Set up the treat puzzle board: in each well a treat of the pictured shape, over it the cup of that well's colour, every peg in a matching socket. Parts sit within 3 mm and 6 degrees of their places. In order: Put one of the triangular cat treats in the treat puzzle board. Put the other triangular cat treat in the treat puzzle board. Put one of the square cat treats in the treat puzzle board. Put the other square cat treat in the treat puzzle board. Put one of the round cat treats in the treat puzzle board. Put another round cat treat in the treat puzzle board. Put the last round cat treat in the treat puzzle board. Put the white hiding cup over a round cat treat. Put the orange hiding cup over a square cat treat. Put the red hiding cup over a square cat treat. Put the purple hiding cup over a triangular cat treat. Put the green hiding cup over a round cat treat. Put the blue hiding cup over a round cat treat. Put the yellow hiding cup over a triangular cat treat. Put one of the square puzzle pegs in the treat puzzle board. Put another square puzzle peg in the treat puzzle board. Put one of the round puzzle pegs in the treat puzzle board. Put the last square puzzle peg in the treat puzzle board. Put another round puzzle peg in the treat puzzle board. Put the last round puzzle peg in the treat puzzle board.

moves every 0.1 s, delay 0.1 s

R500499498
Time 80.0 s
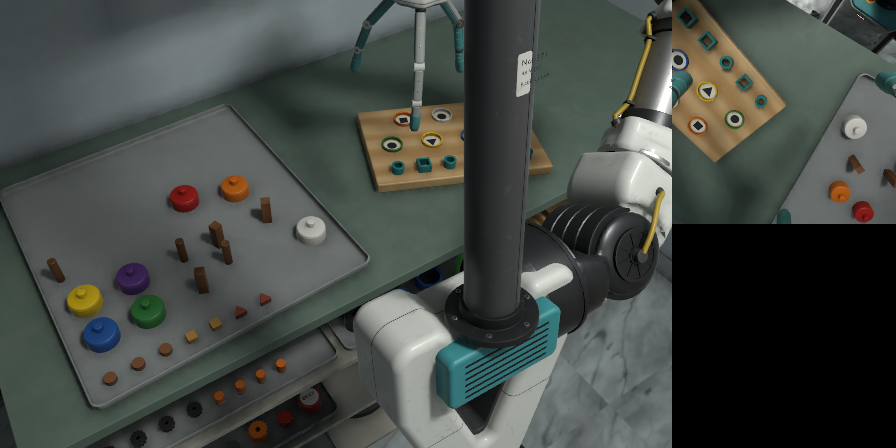C548 R527647452500600500412500452175t500404700i583548700m417548700e613594438

R502500495500496500500t500506500i495497500m505497500
R505501490500489500500t500512500i490494500m510494500
R511510481500483500500t500512500i490494500m510494500
R516522473500480500500t500511500i491495500m509495500
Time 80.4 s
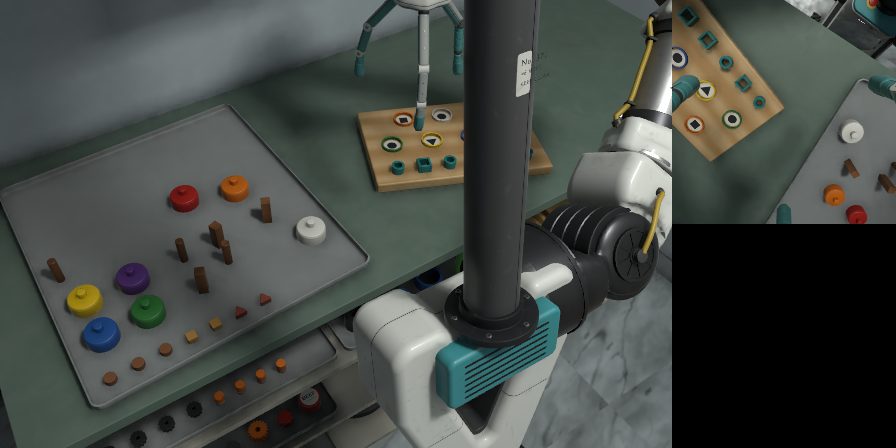C548 R528647451500600500415500447161t500413700i575543700m425543700e613595438

R520537468500479500500t500511500i490495500m510495500
R520549468500479500500t500511500i490495500m510495500
R518553471500478500500t500511500i491495500m509495500e525529500
R514551476500478500500t500511500i491494500m509494500
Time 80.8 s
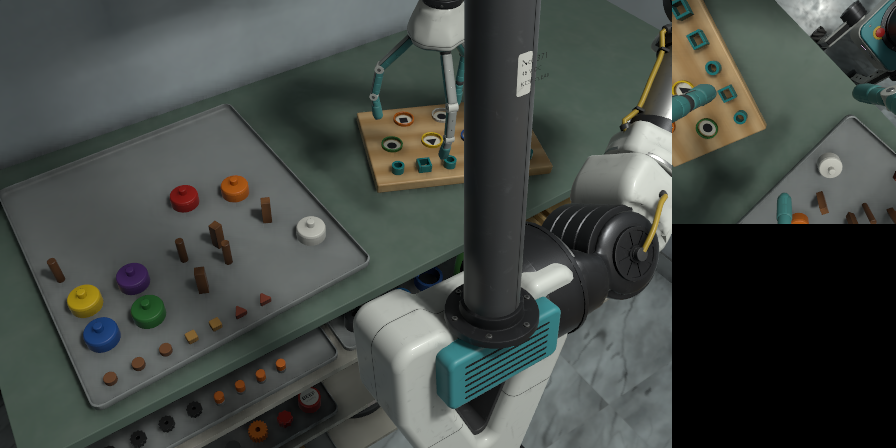C548 R534659442500600500430500429133t500427700i563537700m437537700e620601438

R510541482500478500500t500511500i491494500m509494500
R507530487500479500500t500511500i490494500m510494500
R504518492500483500500t500511500i490495500m510494500
Rt500511500i490494500m510494500
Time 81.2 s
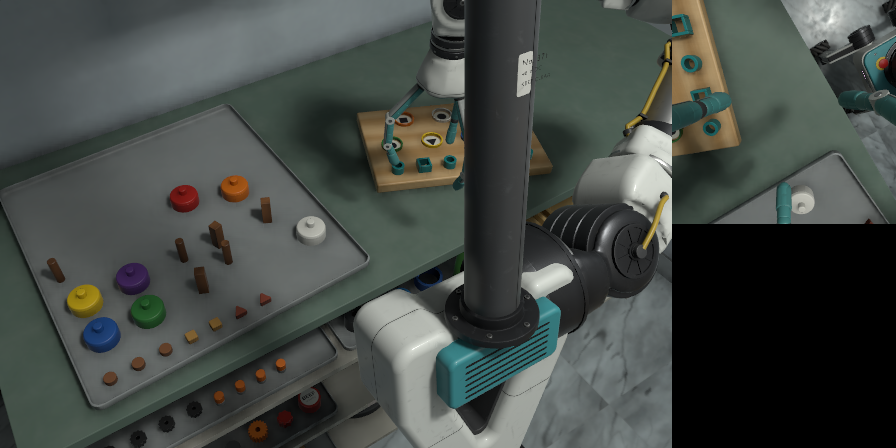C548 R538673436500600500451500413102t500443700i550529700m450529700e626609438

R500503497500495500500t500511500i490494500m510494500
Rt500512500i490494500m510494500
Rt500512500i490494500m510494500
Rt500512500i490494500m511494500
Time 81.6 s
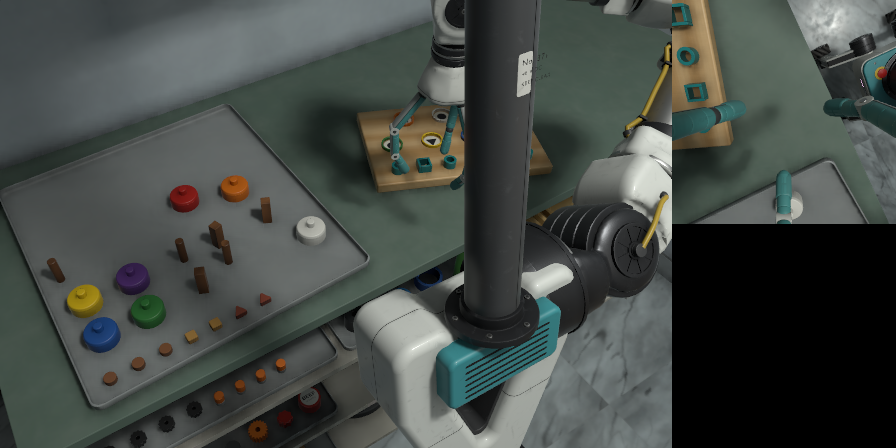C548 R538674436500600500455500411076t500457700i539523700m461522700e626610439

Rt500512500i489494500m511494500
Rt500513500i489494500m511494500
Rt500513500i489494500m511494500
R499497498t500513500i489494500m511494500
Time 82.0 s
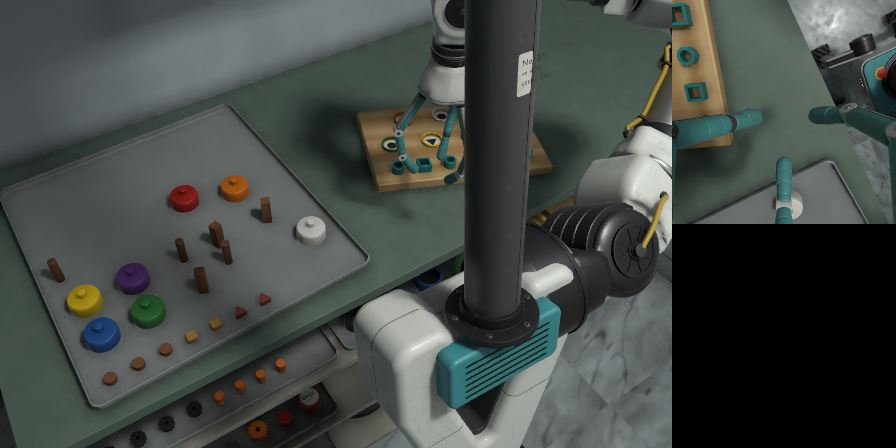C548 R538674436500600500455500411041t500475700i525514700m476514700e626610439

R499497497t500506500i490494500m510494500
Rt500505500i495497500m505497500
Rt500503499i498499499m502499499
Rt500507498i494496497m506496497
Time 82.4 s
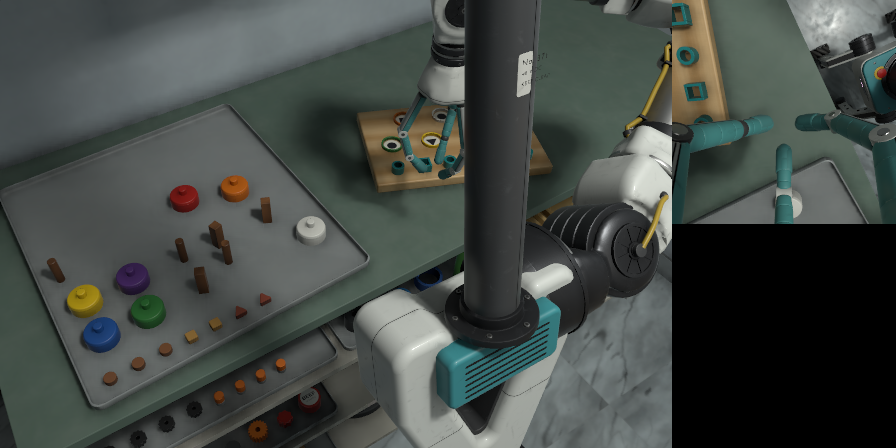C548 R538674435500600500455500411022t500484700i516509700m485509700e626610439

Rt500500499i498499500m501499500
Rt500498501
B500501500
B499509500
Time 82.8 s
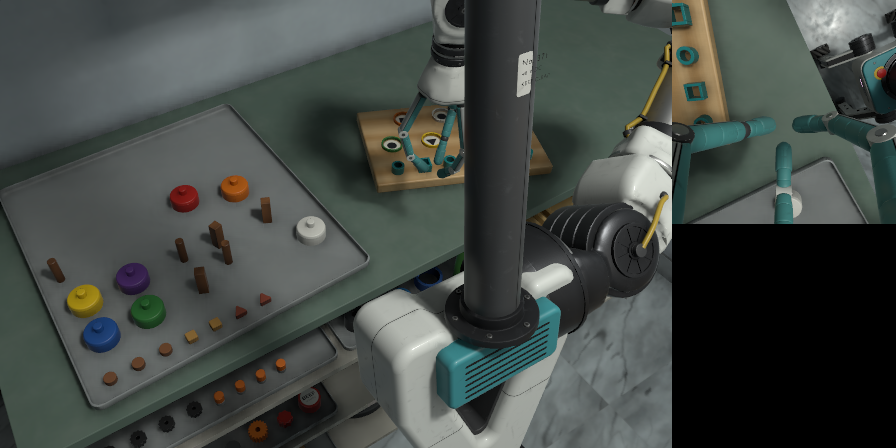C548 R538674435500600500455500411019t500483700i514508700m486508700e626610438

B498523500
R496498497500500499500 B497539500
B497550501
B496556501
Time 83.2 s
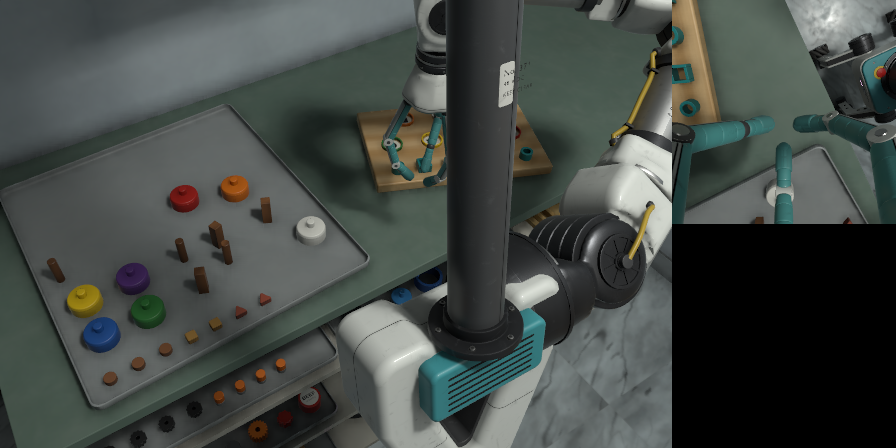C548 R526674428500600500455500411020t500483700i514508700m486508700e611608431

R497498497 B496556500
B496551500
B497541501
B498528501
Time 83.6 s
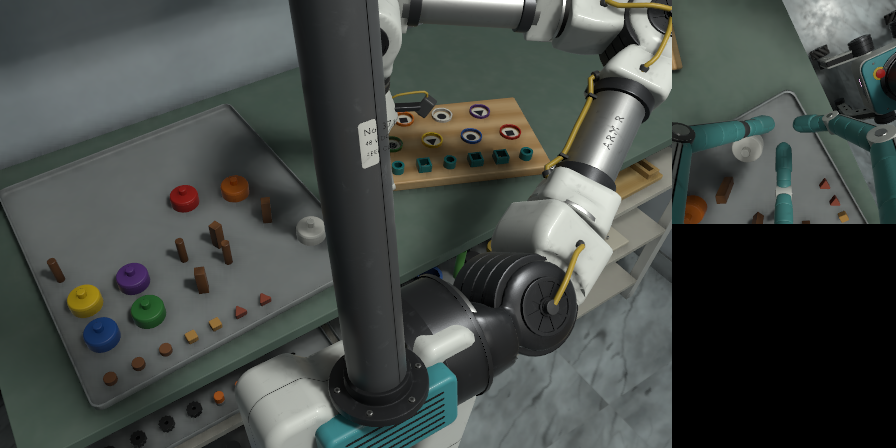C548 R504673414501600500455501411020t500483700i514508700m486508700e593609419

B499514500
hold
hold
hold
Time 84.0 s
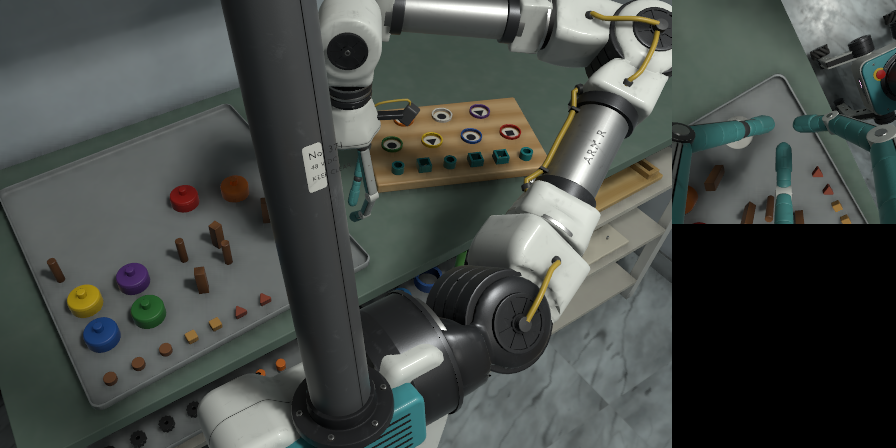C548 R503674413500600500455500411020t500483700i514508700m486508700e592610416

hold
hold
hold
hold
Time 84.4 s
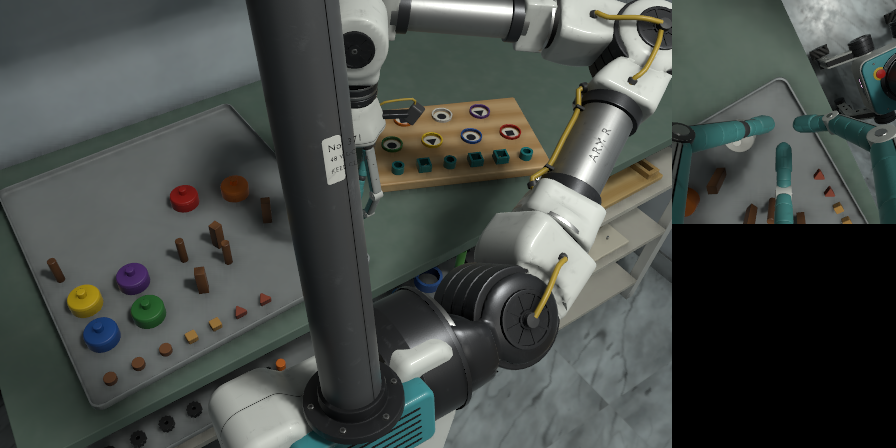C548 R503674413500600500455500411020t500483700i514508700m486508700e591610417

hold
hold
hold
R499500499
Re503498499
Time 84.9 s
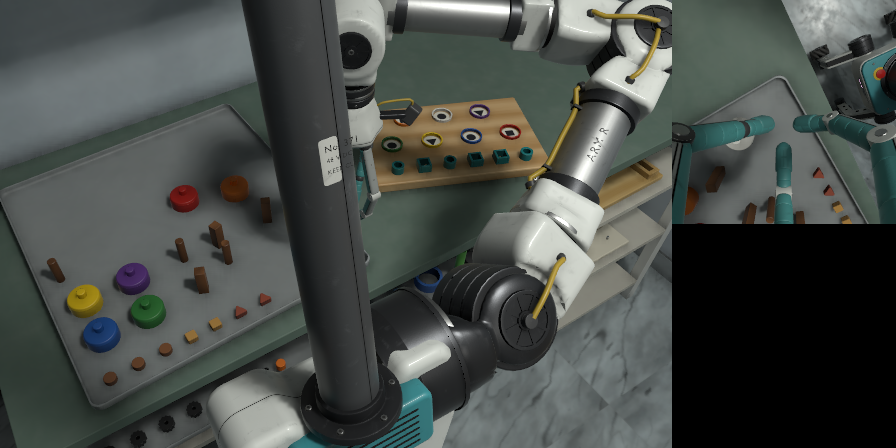C548 R503674413500600500455500411020t500483700i514508700m486508700e591610417

Re503493497
Re504488496
R500500498e504486496
Re504486496
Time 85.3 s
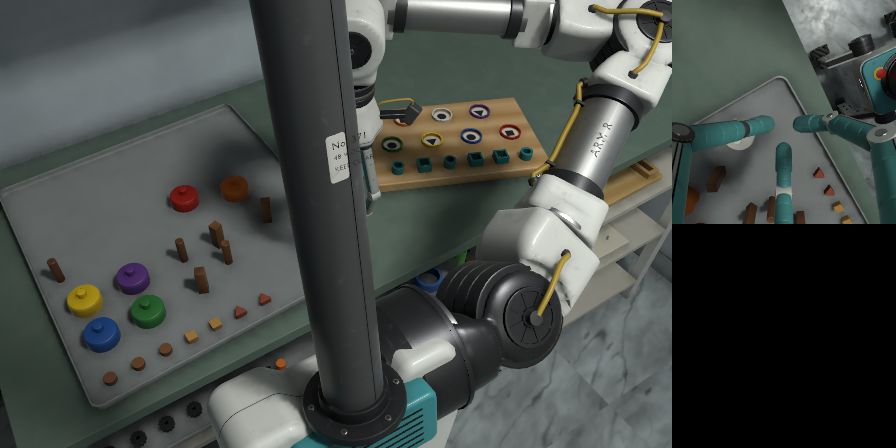C548 R503674413500600500455500411020t500483700i514508700m486508700e591607416

R500499498e504487496
Re503492497
hold
hold
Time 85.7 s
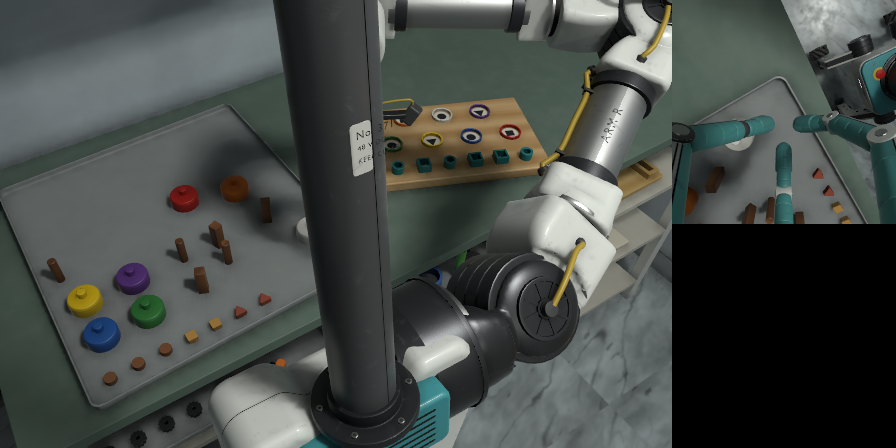C548 R503674413500600500455500411020t500483700i514508700m486508700e591602415

hold
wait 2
R497499498
R494501498501500498500e493503506
R489504497502500497500e486504511
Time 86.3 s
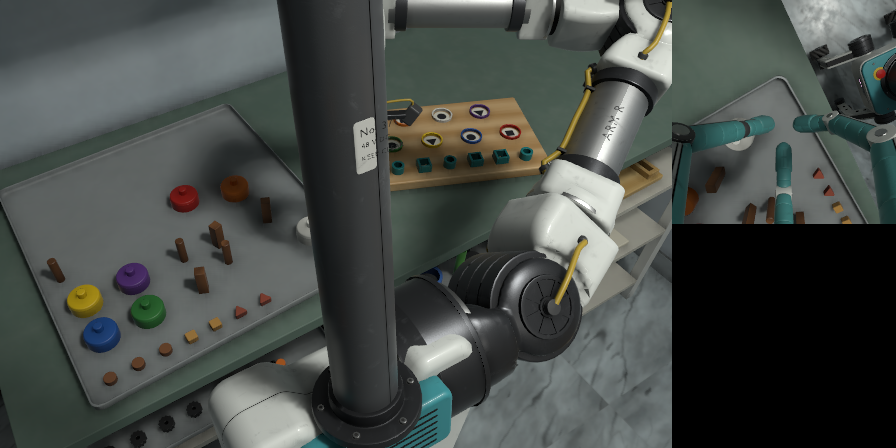C548 R503674413500600500455500411020t500483700i514508700m486508700e590601415

R483507496503500496500e477507517
R477511493503500496500e468509521
R471514491503499496500e460515525
R465516487e457519526
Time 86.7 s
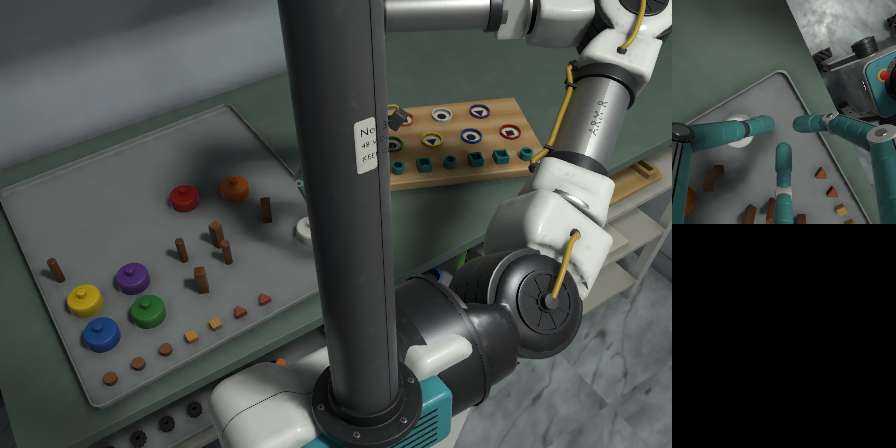C548 R498677412505600503455504411020t500483700i514508700m486508700e580603422

R460518483502499499500
R458518478501499501500e450533525
R458517474500499502500e452541524
R459517472498500503500e454547521
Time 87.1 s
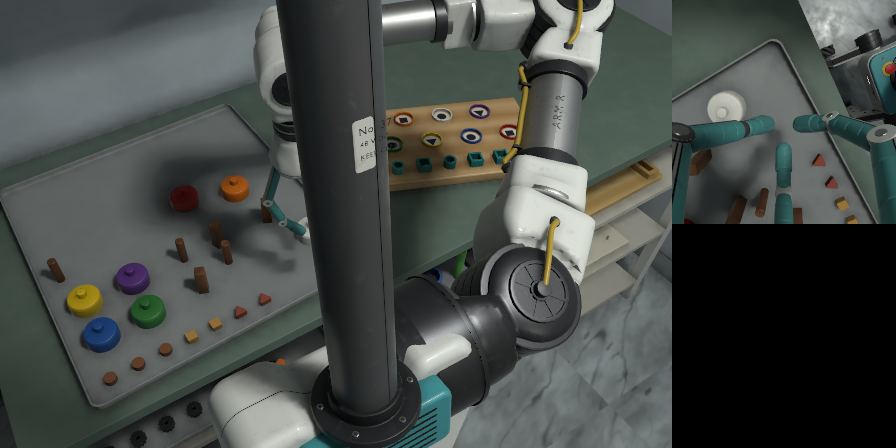C548 R487682408506600505456507410020t500483700i514508700m486508700e567607428

R462515473497501504500e461545516
R467512474497501505500e468541511
R473509477497501504500e476534508
R480506483498501503500e483525505
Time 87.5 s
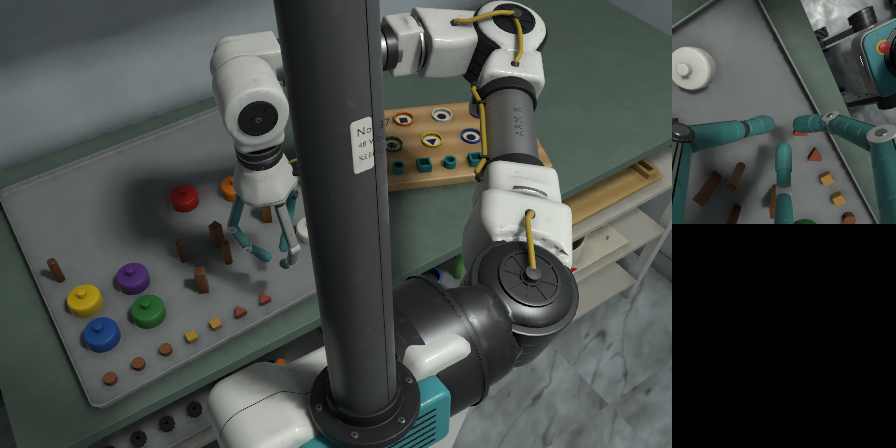C548 R473688399502600502456503410020t500483700i514508700m486508700e550624435

R488503488e491516503
hold
R498500497500500501500
hold
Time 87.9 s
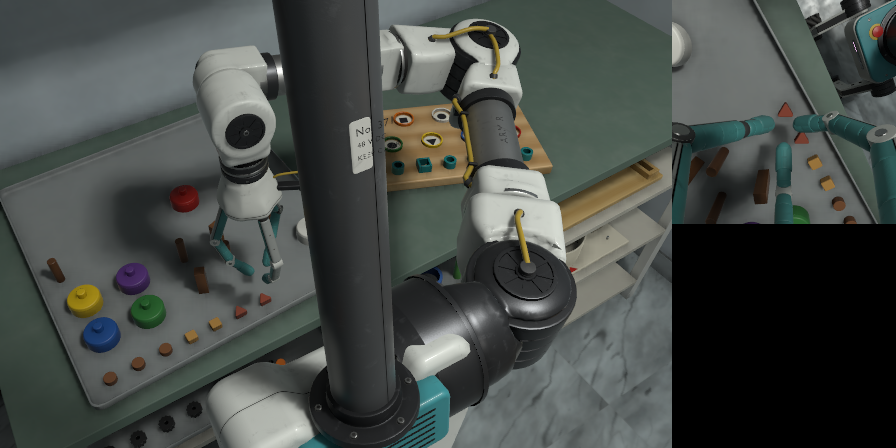C548 R469689396501600500455500411020t500483700i514508700m486508700e547627435

hold
hold
R499503498
R499508497
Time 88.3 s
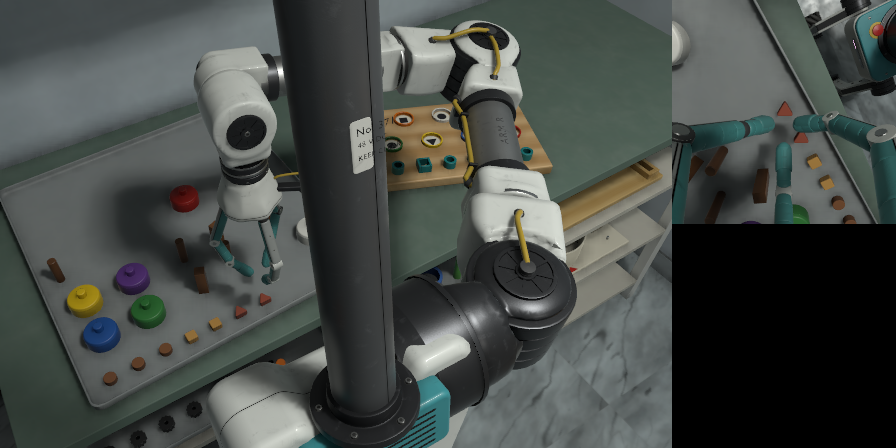C548 R469689396500600500455500411020t500483700i514508700m486508700e547628435

R499516497
R499522498
R500521498
R500517499
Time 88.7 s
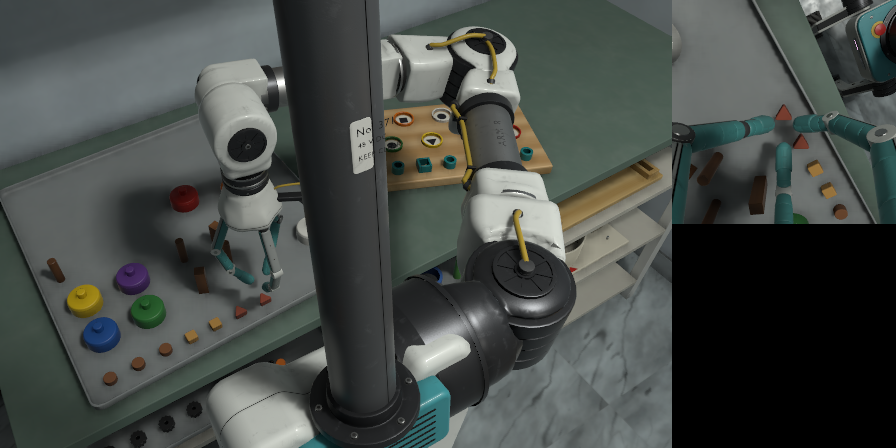C548 R469696395500600500455500411020t500483700i514508700m486508700e547631436

R500509499500501500500
hold
hold
R499500498500500500500
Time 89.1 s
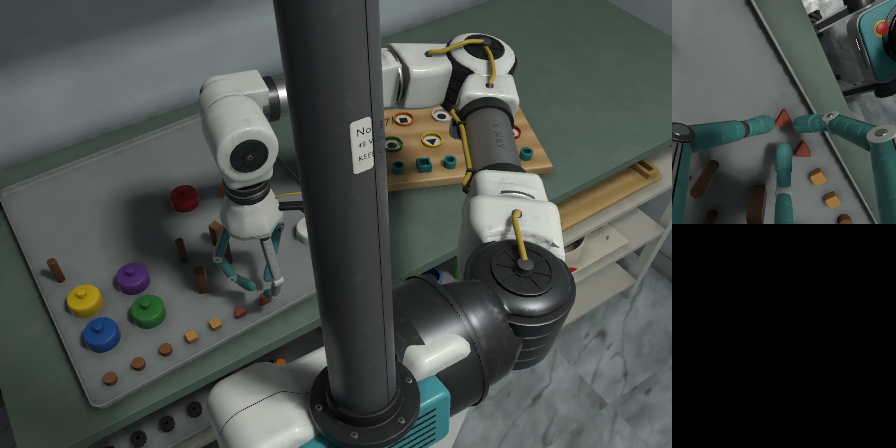C548 R469698395500600500455500411020t500483700i514508700m486508700e547632436

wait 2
R500499499
R500500499
R500505500
R499511500
R499516500
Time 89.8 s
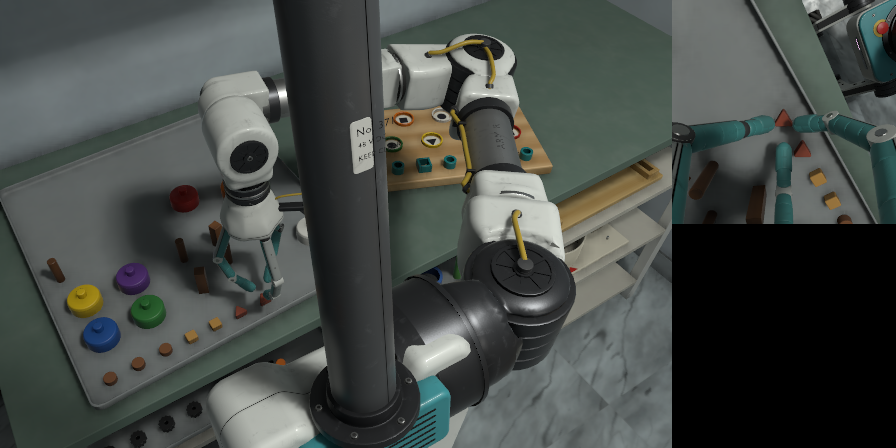C548 R469699395500600500455500411020t500483700i514508700m486508700e547633436

R499518500
R500515499
R500511499t500504500i497498500m503499500
R500507498t500506500i495497500m505498500
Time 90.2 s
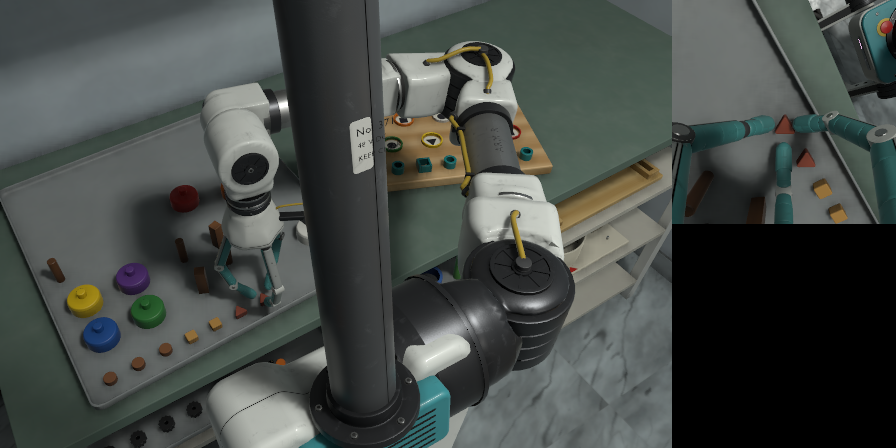C548 R469704396500600500455500411020t500483700i514508700m486508700e547636436

Rt500506500
Rt500506500i495497500m504497500
R500500498t500502499i498499499m502499499
Rt500504498i495497498m505497498
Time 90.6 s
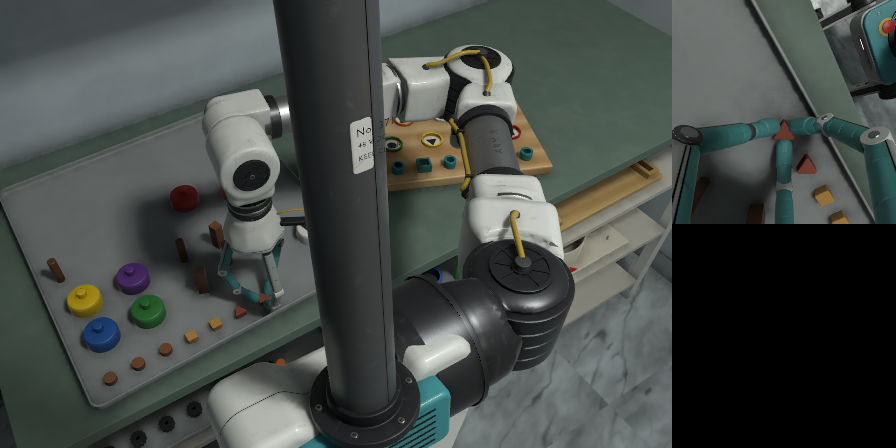C548 R469706396500600500455500411010t500489700i510506700m490506700e548637436

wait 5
R499500499
hold
hold
R500494499
R502486501
R509474509500499500500
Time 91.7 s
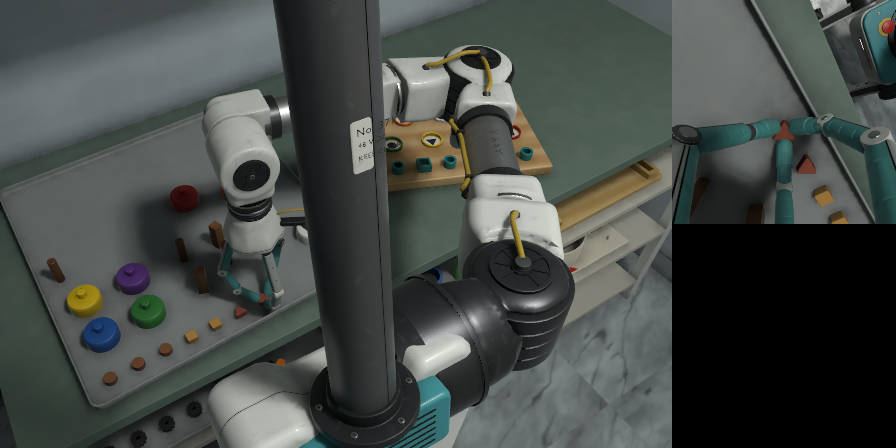C548 R469706396500600500455500411009t500489699i510506700m490506699e548637436

R518465519500497500500
R529464531500495500500
R538468540500493500500e558486489
R544476547500493500500
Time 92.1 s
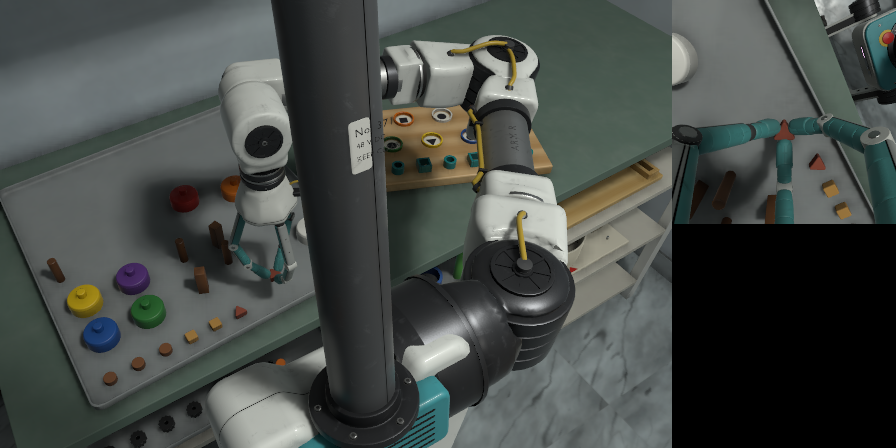C548 R475696402500600500458500409009t500489699i510506700m490506699e555633435

R547483550500492500500
R548489552500492499500
R549494552501492499500
R548497553501492499500
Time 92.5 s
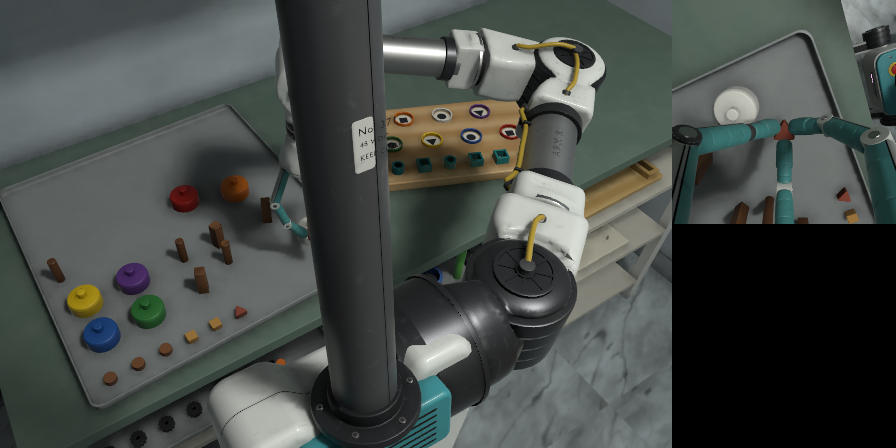C548 R490691419500600499466499406009t500489699i510506700m490506699e575631430

R549498553501492500500
R549499553501492500500
R549499553501492500500e537501477
R549499553501492499500e532499479
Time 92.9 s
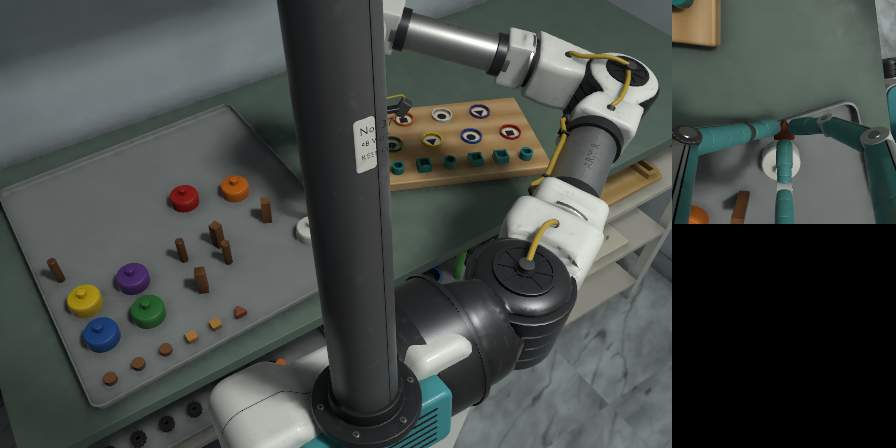C548 R508690438499600499476499403009t500489699i510506700m490506699e594632420

R549498553501492499500
R550498553501492499500
R550498553501492500500
R550499553501492500500
